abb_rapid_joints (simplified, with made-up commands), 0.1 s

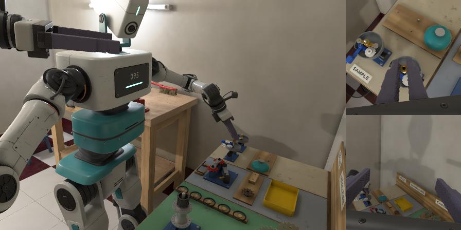R joints 44 54 56 139 -58 95 30, 253 -247 540, 70 71 -7, 71 -70 -6, 128. L joints 40 64 -48 127 -143 95 84, 470 365 113, 47 31 -83, 56 -83 1, 13. Torso joints 395. Base. Camera 613 -674 580, -39 85 -35, 90 44 6
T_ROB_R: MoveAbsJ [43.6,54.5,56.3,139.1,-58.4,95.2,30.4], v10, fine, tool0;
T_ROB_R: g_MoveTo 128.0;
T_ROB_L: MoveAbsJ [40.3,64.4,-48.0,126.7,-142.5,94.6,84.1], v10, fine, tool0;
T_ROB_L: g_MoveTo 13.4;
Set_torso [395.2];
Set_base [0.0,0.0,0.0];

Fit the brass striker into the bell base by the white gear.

T_ROB_R: MoveAbsJ [43.8,54.8,56.2,139.0,-58.4,95.0,30.5], v20, fine, tool0;
T_ROB_L: MoveAbsJ [42.0,65.2,-49.8,126.9,-141.7,94.4,84.7], v80, fine, tool0;
T_ROB_L: g_MoveTo 7.3;
Set_torso [394.4];
